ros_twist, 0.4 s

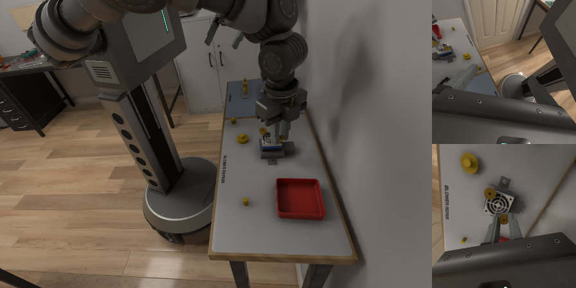R 597 -169 69, 1 0 -100, 61 79 1, 18. L 344 71 217, -22 -76 -61, -96 29 -2, 110. Base. Camera 693 -612 461, -41 63 -66, 89 43 -15

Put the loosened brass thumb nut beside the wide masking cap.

right_twist: {linear: {x: -0.034, y: -0.007, z: 0.043}, angular: {x: 0.00, y: 0.01, z: -0.62}}
right_gripper: {position: 0.000}
left_twist: {linear: {x: 0.000, y: 0.000, z: 0.000}, angular: {x: 0.00, y: 0.00, z: 0.00}}
left_gripper: {position: 0.110}
cmd_vel: {linear: {x: 0.000, y: 0.000}, angular: {z: 0.000}}
